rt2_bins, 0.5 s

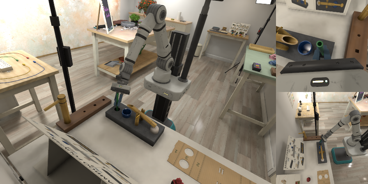R 607 -17 87, 63 26 -73, 38 -93 0, 10. Base. Camera 1109 433 647, -70 -44 -56, -58 81 10

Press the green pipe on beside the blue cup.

0 128 128 128 129 128 128 198 128 128 128
